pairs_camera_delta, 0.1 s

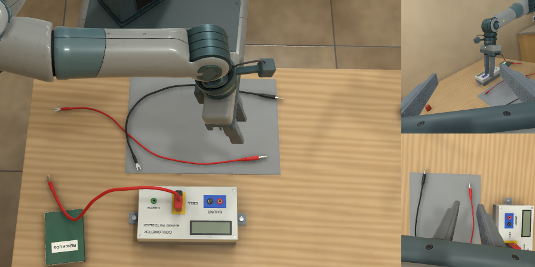R 71 -11 1181, 24 44 87, -13 90 -42, 36. L 309 -333 1109, -48 83 -27, -86 -40 31, 128. Camera 1997, 2 -37 -93

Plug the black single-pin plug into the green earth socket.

R: position x=+15 y=-36 z=+28 rotation rx=-0.8 ry=+12.4 rz=-4.0 | L: position x=+0 y=+0 z=+0 rotation rx=+0.0 ry=+0.0 rz=-0.1
